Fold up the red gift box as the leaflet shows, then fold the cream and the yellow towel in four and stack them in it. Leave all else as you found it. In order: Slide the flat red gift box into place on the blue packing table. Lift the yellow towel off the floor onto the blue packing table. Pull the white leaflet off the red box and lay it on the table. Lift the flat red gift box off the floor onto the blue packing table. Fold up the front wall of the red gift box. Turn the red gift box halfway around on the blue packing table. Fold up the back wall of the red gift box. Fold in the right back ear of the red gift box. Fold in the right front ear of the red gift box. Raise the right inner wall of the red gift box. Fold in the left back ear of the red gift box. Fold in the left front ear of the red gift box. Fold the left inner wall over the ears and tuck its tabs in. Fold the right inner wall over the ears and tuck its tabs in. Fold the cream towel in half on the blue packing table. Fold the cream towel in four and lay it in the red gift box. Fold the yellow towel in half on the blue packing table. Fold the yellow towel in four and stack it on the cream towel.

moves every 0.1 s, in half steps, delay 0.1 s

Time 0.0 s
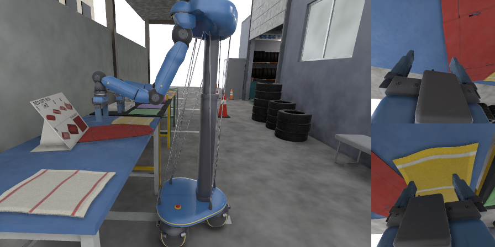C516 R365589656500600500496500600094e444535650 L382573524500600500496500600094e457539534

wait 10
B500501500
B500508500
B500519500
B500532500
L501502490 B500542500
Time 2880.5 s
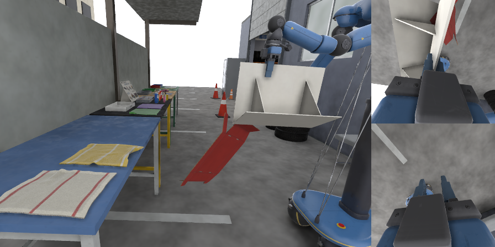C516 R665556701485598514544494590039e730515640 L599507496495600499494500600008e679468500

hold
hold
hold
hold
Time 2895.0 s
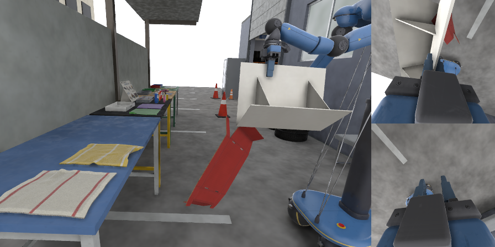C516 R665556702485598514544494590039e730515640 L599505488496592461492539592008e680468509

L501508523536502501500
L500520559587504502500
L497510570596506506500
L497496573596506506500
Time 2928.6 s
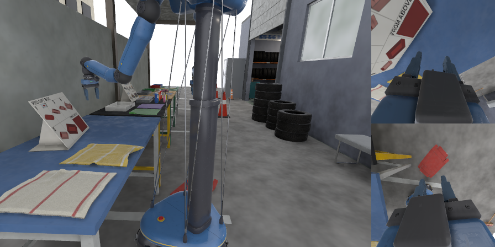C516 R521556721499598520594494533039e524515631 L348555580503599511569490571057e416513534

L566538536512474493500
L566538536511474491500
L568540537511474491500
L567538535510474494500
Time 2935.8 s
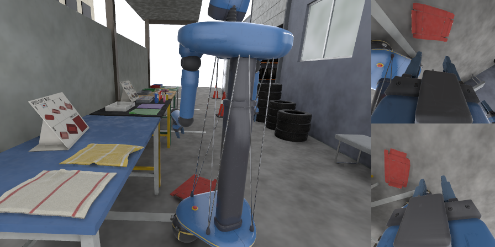C516 R658617707508598519599494489039e622575624 L491642658521593531552462577057e502582563

R500540500e500540500 L500540500e500540500
R500540500e500540500 L500540500e500540500
R500538500e500540500 L500538500e500540500
R499538498e500540500 L500540500e500540500
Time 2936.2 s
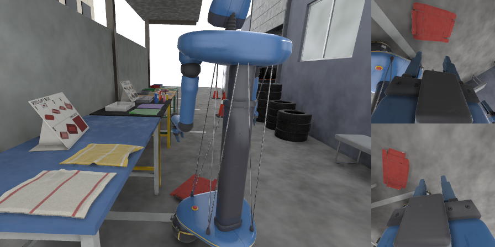C516 R658626707508598518599494489039e622584624 L491651658521593531552462577057e502591563

R500538500e500540500 L500540500e500540500
R500540500e500540500 L500540500e500540500
R500540500e500540500 L500538500e500540500
R500540500e500540500 L500540500e500540500
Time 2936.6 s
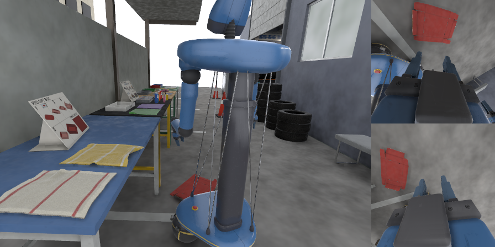C516 R658635707508598519599494489039e622593624 L491660658521593531552462577057e502600563

R500538500e500540500 L500538500e500540500
R500540500e500540500 L500540500e500540500
R500538500e500540500 L500538500e500540500
R499540498e500540500 L500540500e500540500
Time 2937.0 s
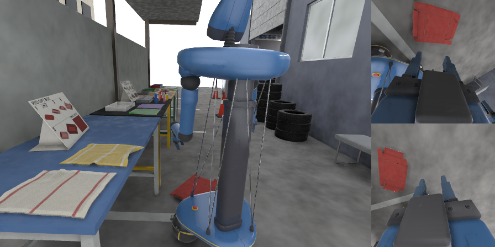C516 R658643707508598518599494489039e622599624 L491667658521593531552462577057e502607563

R500538500e500540500 L500540500e500540500
R500538500e500540500 L499538498e502540499
R500534500e500540500 L499534498e501540497
R500528500e501540502 L502528499e502540499
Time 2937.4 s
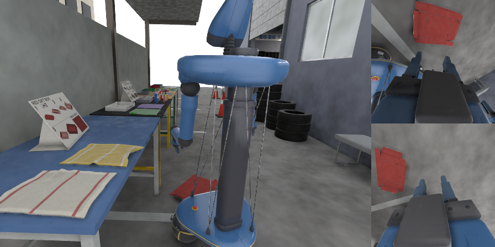C516 R658652707508598519599494489039e622610624 L491677658521593531552462577057e502618563

R500522500e501532502 L502522499e500532500
R500516500e500520500 L500516500e500520500
R500508500e500508500 Le500508500
L500504500
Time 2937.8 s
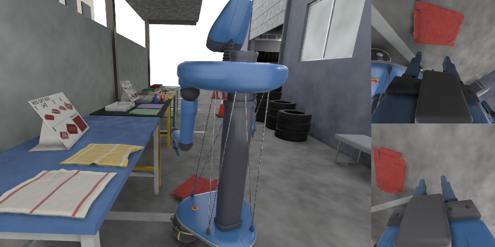C516 R658656707508598518599494489039e622615624 L491680658521593531552462577057e502623563

L500502500
hold
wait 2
R500504500 L500502500
R500510500e500510500 L500508500e500510500
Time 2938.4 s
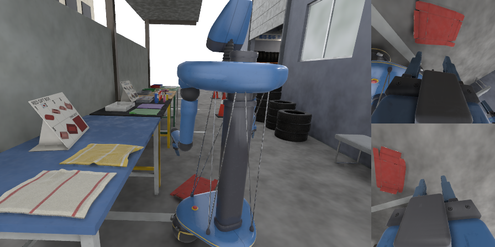C516 R658656707508598518599494489039e622615624 L491681658521593531552462577057e502623563

R499516498e500520500 L500518500e500520500
R499524498e500526500 L500524500e500526500
R500530500e500530500 L500530500e500532500
R500538500e500538500 L500538500e500538500
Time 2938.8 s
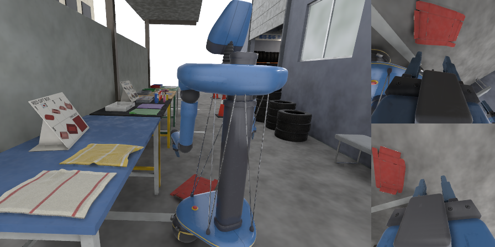C516 R658661707508598518599494489039e622621624 L491685658521593531552462577057e502628563

R500544500e500542500 L500544500e500542500
R500550500e499542498 L500550500e500542500
R502550499e499542498 L500550500e500542500
R502544499e500542500 L500542500e500542500
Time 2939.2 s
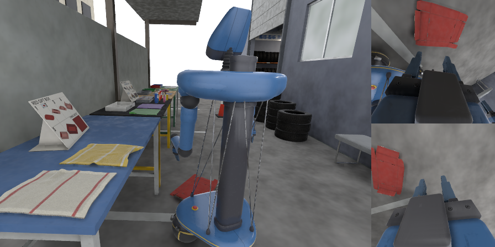C516 R658669707508598519599494489039e622628624 L491694658521593531552462577057e502635563

R500542500e500542500 L500542500e500542500
R500540500e500542500 L499542498e500542500
R500540500e500542500 L499542498e500542500
R500542500e500542500 L500542500e500542500
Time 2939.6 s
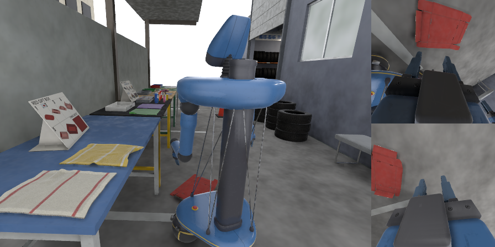C516 R658680707508598519599494489039e622639624 L491705658521593531552462577057e502647563

R500542500e500542500 L500542500e500542500
R500540500e500542500 L500540500e500542500
R500542500e500542500 L500540500e500542500
R500540500e500542500 L500540500e500542500
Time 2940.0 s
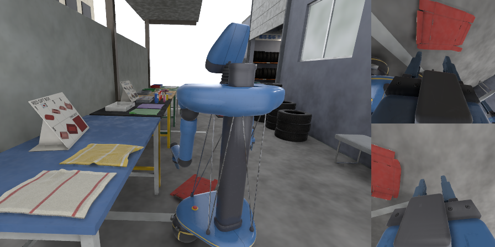C516 R658690707508598519599494489039e622649624 L491714658521593531552462577057e502656563

R500542500e500542500 L500542500e500542500
R500540500e500542500 L500540500e500542500
R500542500e500542500 L500542500e500542500
R500542500e500542500 L500542500e500542500
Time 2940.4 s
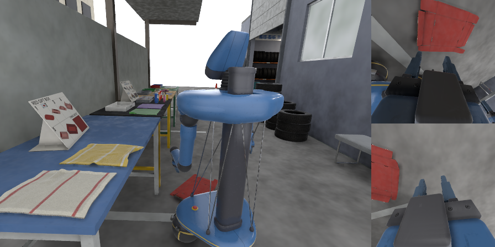C516 R658698707508598518599494489039e622656624 L491723658521593531552462577057e502663563

R499540498e500542500 L500540500e500542500
R499540498e500542500 L500540500e500542500
R500542500e500540500 L500542500e500540500
R500540500e500540500 L500540500e500540500
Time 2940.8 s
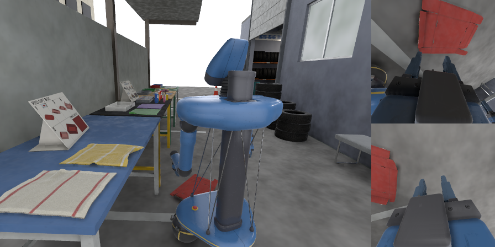C516 R658709707508598518599494489039e622667624 L491733658521593531552462577057e502675563

R500538500e500540500 L500538500e500540500
R500538500e500540500 L500538500e500540500
R500538500e500540500 L500538500e500540500
R500540500e500540500 L500540500e500540500
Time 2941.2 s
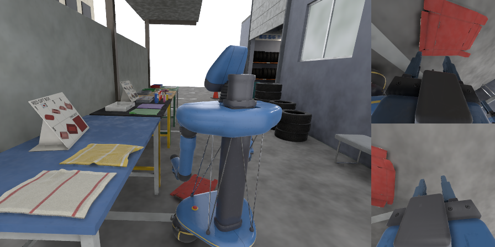C516 R658716707508598519599494489039e622674624 L491741658521593531552462577057e502681563

R500540500e500540500 L500540500e500540500
R500540500e500540500 L500540500e500540500
R500540500e500540500 L500540500e500540500
R500538500e500540500 L500538500e500540500
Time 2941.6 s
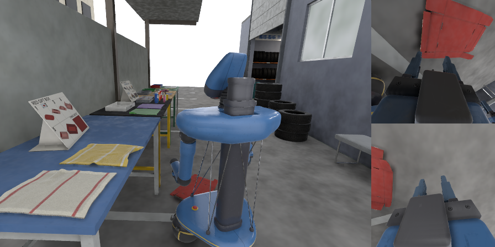C516 R658726707508598518599494489039e622685624 L491751658521593531552462577057e502693563

R500536500e500540500 L500536500e500540500
R500532500e501540502 L500532500e502540499
R500526500e501536502 L500526500e501538497
R500518500e501526502 L502518499e500526500
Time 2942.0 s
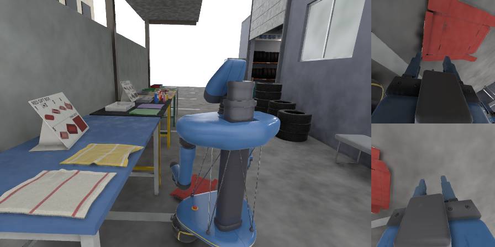C516 R658734707508598518599494489039e622694624 L491759658521593531552462577057e502701563

R500508500e500512500 L502510499e500512500
R500502500 L500504500
hold
hold
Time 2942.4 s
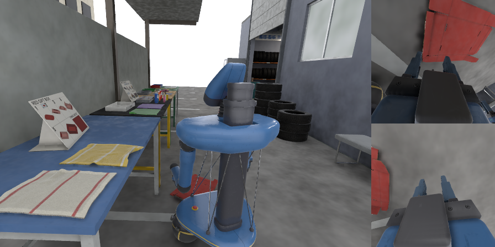C516 R658736707508598519599494489039e622695624 L491760658521593531552462577057e502703563

L500514500500500500504
L502528503
L505540504502500499500
L508552505
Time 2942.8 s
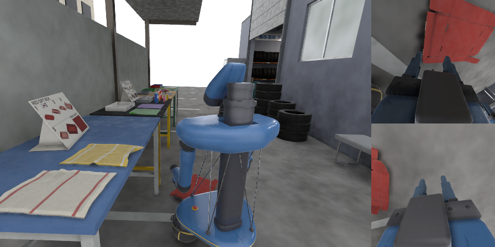C516 R658736707508598518599494489039e622695624 L492766659521592531552462577057e502703564

L509570506502498499500
L508578509503498498500
L507572507
L506558506
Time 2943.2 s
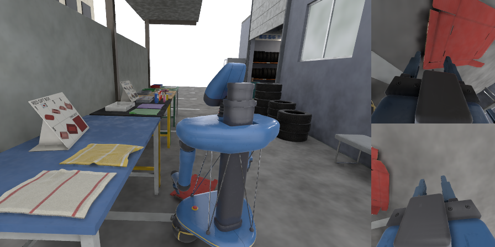C516 R658736707508598518599494489039e622695624 L494782660522592533551460576061e501702568

L505544504502500499500
L505530504
L503516501
hold
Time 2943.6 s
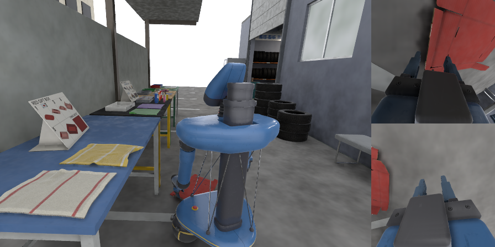C516 R658736707508598518599494489039e622695624 L495789661523591534550459576061e500701572

hold
hold
L500502500502500499490
L500506500503500498500
L500510500505500497500
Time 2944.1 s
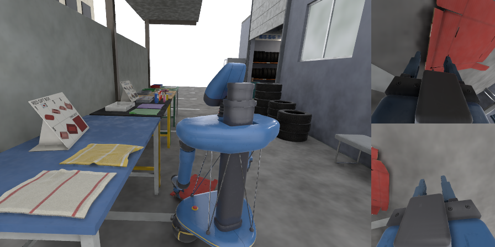C516 R658736707508598518599494489039e622695624 L495790661523591534550458576061e500701571

L499510503505500497500
L499510503505500497500
L499510503506500498500
L500510500505500497500
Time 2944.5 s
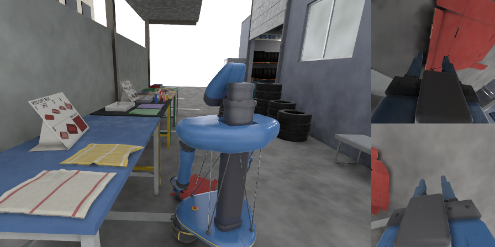C516 R658736707508598518599494489039e622695624 L495792661525589538549454574051e499701572

L500510500505500497500
L501510502503500498500
L501510502503500498500
L501510502505500497500
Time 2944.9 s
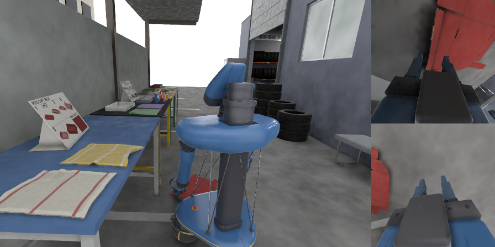C516 R658736707508598518599494489039e622695624 L495794662527587541548451573051e499700573

L501508502505500497500
L501508502503500498500
L502510503503500498500
L502510503
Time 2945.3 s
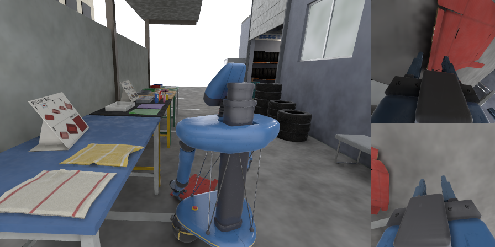C516 R658736707508598518599494489039e622695624 L495796662529585544547448571051e498700575

L502510503502500499500
L503510505
L502510503502500499500
L502510503
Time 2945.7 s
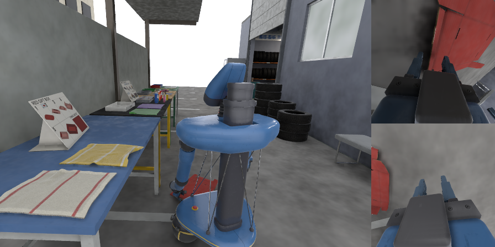C516 R658736707508598518599494489039e622695624 L496799663530584545547446570051e497698578

L503508505
L502508506
L502510503
L503508505
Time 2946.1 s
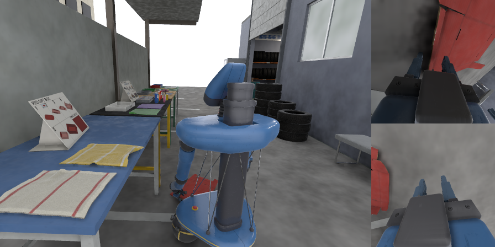C516 R658736707508598518599494489039e622695624 L496801664530584545546446570051e496697582

L505508504
L503508505
L503508505
hold
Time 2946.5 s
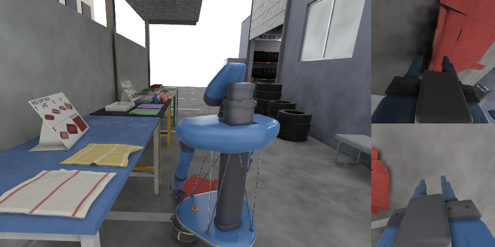C516 R658736707508598518599494489039e622695624 L497803665530584545547446570051e494694588

hold
hold
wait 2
L499500498
hold
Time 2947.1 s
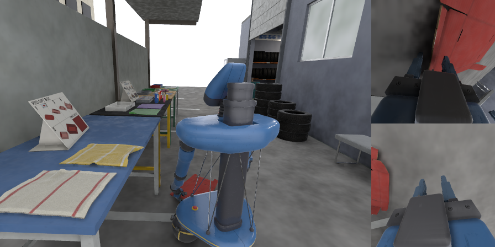C516 R658736707508598518599494489039e622695624 L497803665530584545547446570051e494694588

hold
hold
L500498500503500501460
L500498500503500501460
L500500500500500500460
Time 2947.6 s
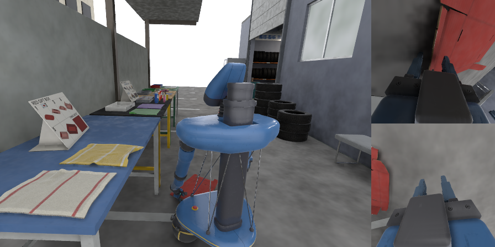C516 R658736707508598518599494489039e622695624 L497803665530584546547445570051e495694588

hold
L500500500500500500460
hold
hold
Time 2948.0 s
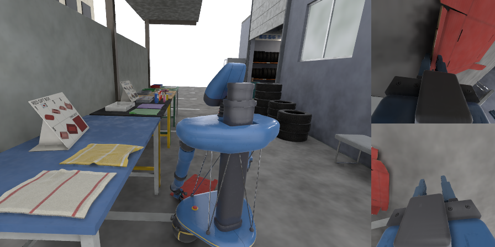C516 R658736707508598518599494489039e622695624 L497803665530584546547445570011e494694588

hold
hold
hold
hold
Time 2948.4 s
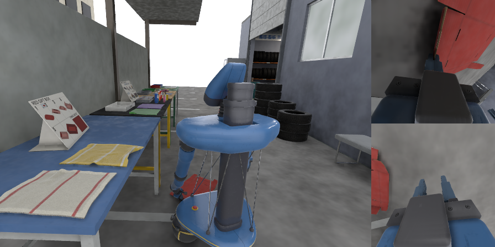C516 R658736707508598519599494489039e622695624 L497802666531583547546444569003e495694587

hold
hold
hold
hold
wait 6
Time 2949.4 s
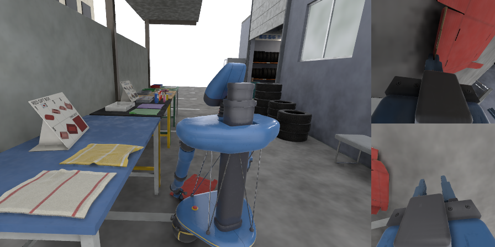C516 R658736707508598519599494489039e622695624 L497802666531582547546443568003e494694587

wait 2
R500494500 L499504491e499492506
R500488500e500488500 L499496491e499484506
R500482500e500480500 L501486494e500478507
R500476500e500476500 L500476500e500474504
R500468500e500470500 L500468500e499468503
